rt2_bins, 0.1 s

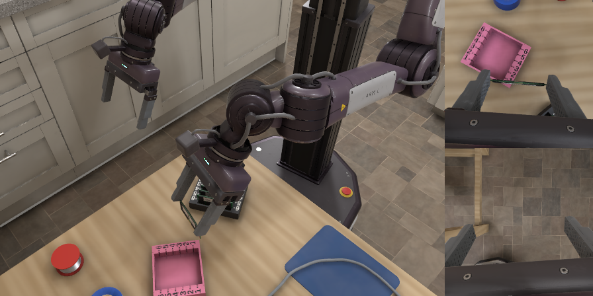R 477 -234 68, 41 -11 -91, -12 -99 7, 110. L 619 64 100, 49 -21 -84, -40 -92 0, 69. Camera 892 326 662, -55 -39 -74, -57 82 -1

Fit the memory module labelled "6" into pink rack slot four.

0 128 128 128 128 128 128 0 137 130 127 129 129 113 106
